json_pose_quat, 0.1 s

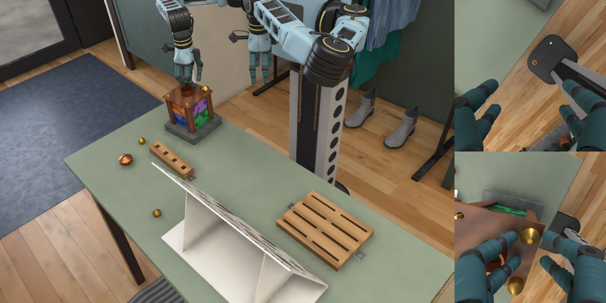R 356 -196 166, -1 2 -100, -92 -40 0, 30, tips 18 -23 131, 19 23 131, -19 21 131, -19 -21 130. L 252 52 251, 0 0 -100, -78 -63 0, 79, tips 19 48 131, 19 -48 131, -19 -48 131, -19 48 131. Base. Camera 988 817 895, -44 -59 -67, -75 66 -10
{"right": {"position": [0.356, -0.196, 0.166], "rotation": [0.004, -0.836, 0.549, 0.008], "gripper": 0.030, "thumb": [0.018, -0.023, 0.131], "index": [0.019, 0.023, 0.131], "middle": [-0.019, 0.021, 0.131], "ring": [-0.019, -0.021, 0.130]}, "left": {"position": [0.252, 0.052, 0.251], "rotation": [0.000, -0.902, 0.433, 0.002], "gripper": 0.079, "thumb": [0.019, 0.048, 0.131], "index": [0.019, -0.048, 0.131], "middle": [-0.019, -0.048, 0.131], "ring": [-0.019, 0.048, 0.131]}, "base": [0.000, 0.000, 0.000]}

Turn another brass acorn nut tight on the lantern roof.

{"right": {"position": [0.349, -0.202, 0.167], "rotation": [0.002, -0.948, 0.318, 0.010], "gripper": 0.027, "thumb": [0.018, -0.021, 0.131], "index": [0.019, 0.020, 0.131], "middle": [-0.019, 0.018, 0.131], "ring": [-0.019, -0.018, 0.130]}, "left": {"gripper": 0.080, "middle": [-0.019, -0.049, 0.131], "ring": [-0.019, 0.049, 0.131]}}
